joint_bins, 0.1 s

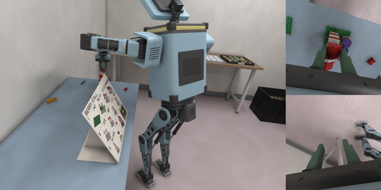R joints 129 59 -124 115 -85 72 135, 426 -314 183, 1 0 -100, -99 -11 -1, 44. L joints 107 48 -104 96 89 -76 11, 500 277 135, 0 0 -100, -60 -80 0, 31. Torso joints 480. Base. Camera -782 910 681, 67 -57 -47, -61 -79 9

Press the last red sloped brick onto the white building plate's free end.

128 128 128 128 128 128 128 101 128 128 128 128 128 128 128 0 128 128 128 128
